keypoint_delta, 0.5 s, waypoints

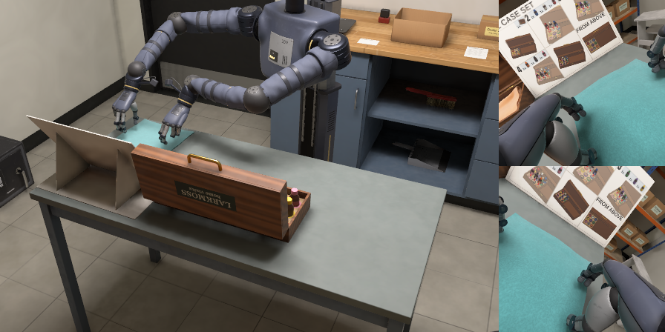R -496 1044 1862, 2 100 -4, -52 -2 -86, 56, tips 15 11 124, 23 82 126, 7 83 125, -10 41 65, -22 39 59. L -322 1043 1770, -17 98 6, 50 3 86, 56, tips 15 -11 124, 24 -82 126, 7 -83 125, -10 -41 66, -21 -39 60. Base. Camera 1885, -1 56 83, 100 1 0

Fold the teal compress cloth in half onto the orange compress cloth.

R499523500501501500501501499t500500500i500500500m500500500r500500500l500500500 L500523500502501505497500497t500500501i500500500m500500500r500500500l500500500 B500500500
